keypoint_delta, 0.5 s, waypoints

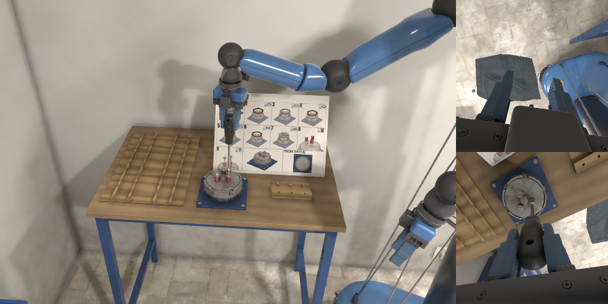R 12 633 1103, 0 100 0, 94 0 -35, 31. L 437 776 707, -34 94 -1, 42 17 89, 50. Base. Camera 920, 1 56 83, 100 -1 0

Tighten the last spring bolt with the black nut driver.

R503499495546501525457501478 L500500501 B500500500
